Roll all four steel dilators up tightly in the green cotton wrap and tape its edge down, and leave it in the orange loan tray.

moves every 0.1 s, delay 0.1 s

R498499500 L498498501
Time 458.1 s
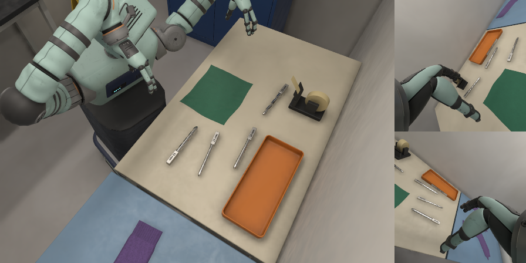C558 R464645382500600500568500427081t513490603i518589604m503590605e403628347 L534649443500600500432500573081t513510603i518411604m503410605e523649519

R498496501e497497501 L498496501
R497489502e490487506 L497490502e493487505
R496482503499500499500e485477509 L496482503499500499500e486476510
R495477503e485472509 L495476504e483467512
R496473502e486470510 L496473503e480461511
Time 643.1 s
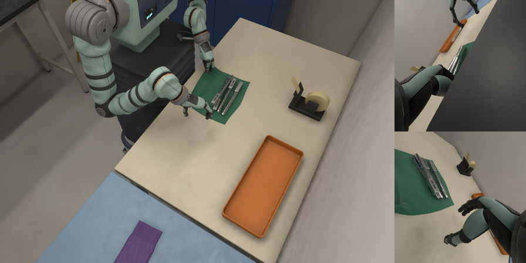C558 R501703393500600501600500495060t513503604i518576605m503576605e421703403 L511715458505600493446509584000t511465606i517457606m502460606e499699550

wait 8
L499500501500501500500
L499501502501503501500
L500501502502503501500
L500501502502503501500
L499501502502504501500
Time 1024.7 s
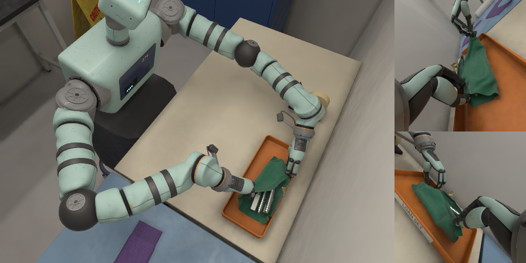C558 R537701324521597511594483469000t509540604i515539604m501542607e438656296 L577713347494597474522526594021t513478604i518444605m503443605e544675439

hold
hold
hold
hold
hold
hold
hold
Lm500499500
hold
hold
hold
hold
hold
hold
hold
Lm499499501
hold
hold
hold
hold
Lm500499500
hold
hold
hold
hold
hold
hold
hold
hold
hold
Lm500499500
hold
hold
hold
Lm500499501
hold
hold
hold
hold
Lm500499500
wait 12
L498491504
L497484506
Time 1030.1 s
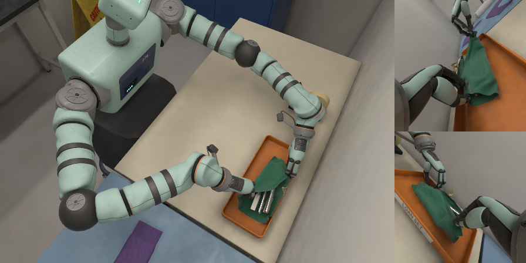C558 R537702324521597511594483469000t509540604i515539604m501542607e438656296 L577712348494597474522526594022t513478604i518444605m504443605e544674440

L494481507m500501500e506490509
L492480508e507490511
L490481507501498501500
L490484504502495501500
L492489502502492501500
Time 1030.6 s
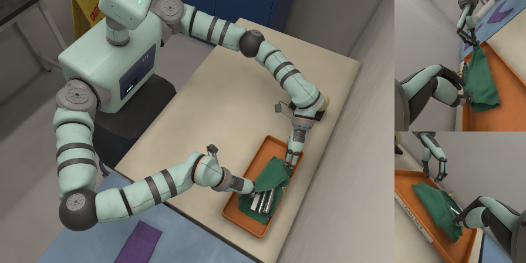C558 R537701324521597511594483469000t509540604i515539604m501542607e438656296 L573703350495597476518525595021t513478604i518444605m504444605e548669447

L494493500502490502500
L496496498502489502500
L497496498502488502500
L496496498503487503500
L497497498503487503500
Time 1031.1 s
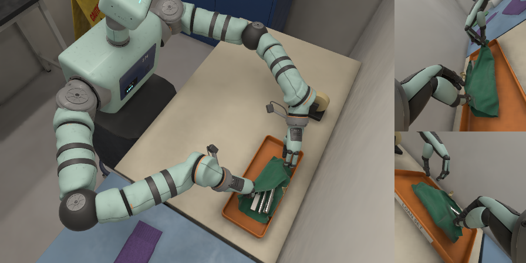C558 R537701324521597511594483469000t509540604i515539604m501542607e438656296 L571701349495598479496520598021t513478604i518444605m504444605e549664450

L497497497503487502500
L497498497503486502500
L497497497503486502500
L497497497503486502500
L497497497503487502500e496486491
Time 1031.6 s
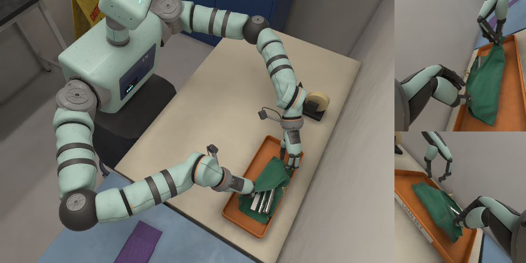C558 R537701324521597511594483469000t509540604i515539604m501542607e438656296 L570700347496599483472515595021t513478604i518444605m504444605e549658449

L497497498503487502500
L497497498503486502500
L497497497503486502500
L497497497503486503500
L497498497503486503500
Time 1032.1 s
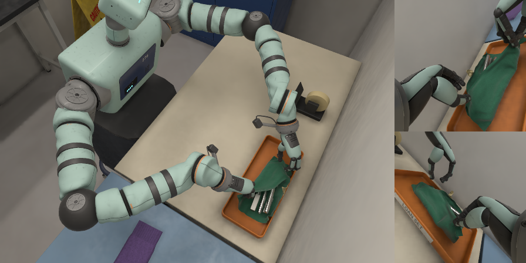C558 R537702324521597511594483469000t509540604i515539604m501542607e438656296 L569700345495599488446507584021t513478604i518444605m504444605e547649443

L498497498503486502500
L497497498503487502500
L497497498503489502500
L498498498502491501500
L499498500501495500500
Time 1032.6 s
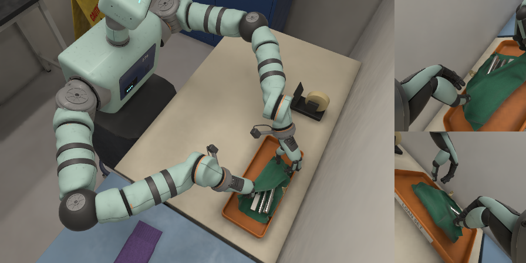C558 R537701324521597511594483469000t509540604i515539604m501542607e438656296 L568699343493599492429501571021t513478604i518444605m504444605e544646438

hold
L499498502500500500500
hold
hold
hold
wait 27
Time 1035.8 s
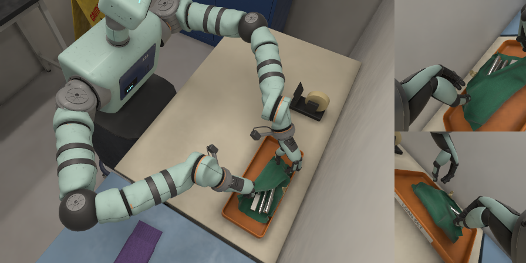C558 R537701324521597511594483469000t509540604i515539604m501542607e438656296 L568699343493599492427500569021t513478604i518444605m504444605e543646436

hold
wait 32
R497499503501499498500
R495501504502497497500
R494502504502497497500
R493502503501497498500
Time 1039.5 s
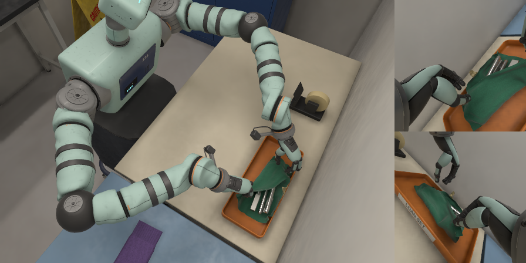C558 R536702325524596514594480471000t509540604i515539604m501542607e435657295 L568699343493599492427500569021t513478604i518444605m504444605e543646436

R493502504502497498500
R494502504502497498500
R494502504502497498500
R494503504502496498500
R494504503501496498500
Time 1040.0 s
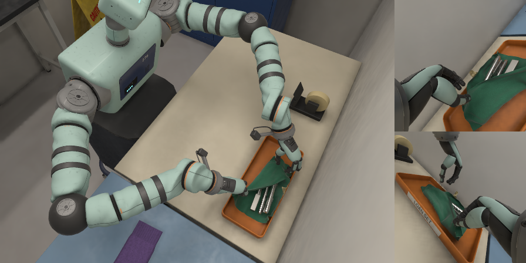C558 R533704326526595518595478476000t509540604i515539604m501543607e432658295 L568699343493599492427500569021t513478604i518444605m504444605e543646436

R494503503501497498500
R494503503502497498500
R495503503502497498500
R497502503
hold
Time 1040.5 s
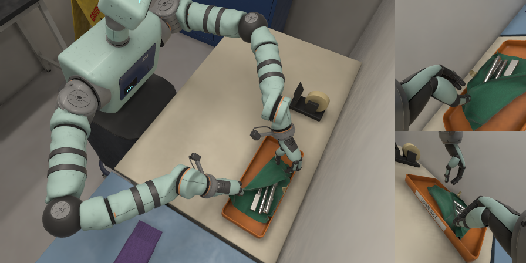C558 R530707327529593522595475481000t509540604i515539604m501543608e428660294 L568699343493599492427500569021t513478604i518444605m504444605e543646436

R499498502
hold
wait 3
L497499499501503501500t500503500i500497500m500497500
L495499497503506501500t500504500i500496500m500496500
L494499497504507501500t500504500
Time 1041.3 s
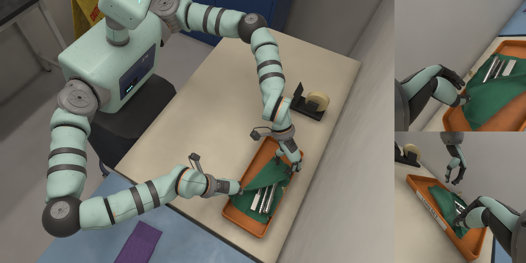C558 R530707327529593522595475481000t509540604i515539604m501543608e427660294 L567699342492600494430499571024t513479604i518442605m504442605e543646436

L494498497503507502500
L494499497503507502500
L495499496504507501500
L495499496504507501500
L494498497503507501500
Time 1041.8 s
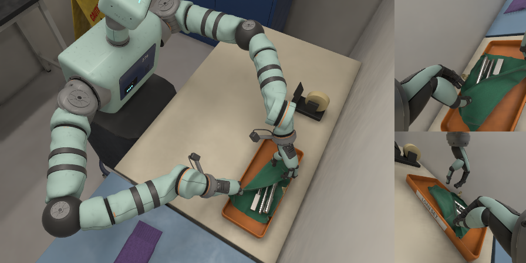C558 R530707327529593522595475481000t509540604i515539604m501543608e427660294 L565699340489599503440491579029t513482604i518440605m504440605e541648431

L494499497503507501500
L495499497503507501500
L494499497504507502500
L494499497504507501500
L494499496503507501500
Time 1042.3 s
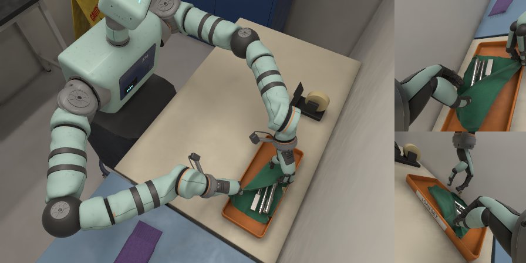C558 R530707327529593522595475481000t509540604i515539604m501543608e427660294 L562700337487598512452484586029t513482604i518440605m504440605e537651425

L494501497503506501500
L494506498502505501500
L495510499501503501500
L496511500
L497512500500501500500
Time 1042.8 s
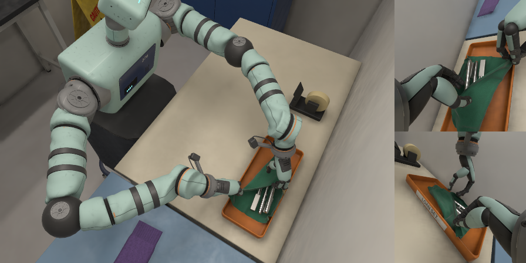C558 R530707327529593522595475481000t509540604i515539604m501543608e427660294 L559704335486598517460479589029t513482604i518440605m504440605e533654419

L497512500
L497511501
L498506502
hold
hold
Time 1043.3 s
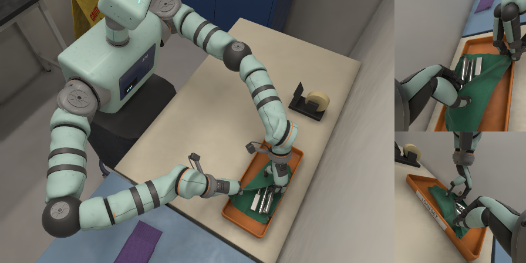C558 R530707327529593522595475481000t509540604i515539604m501543608e427660294 L559709334487598517461479590029t513482604i518440605m504441605e532658418

L497501505m500498500
L495503508m500498501
L496503511500499500500e509497510
L497503512m500497502
L497502513500500500500m499496502
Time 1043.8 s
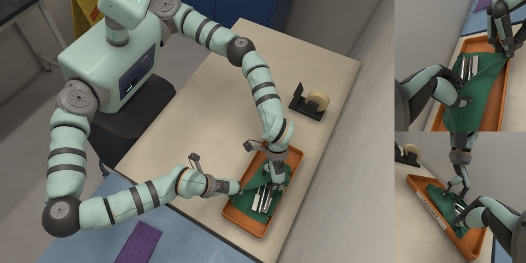C558 R530707327529593522595475481000t509540604i515539604m501543608e427660294 L557710337487598516460480589029t513482604i518440605m504442604e536656423

L497502514
L498501515m499495502
L499500516
L499498517501499501500
L498497517501498500500m501502499
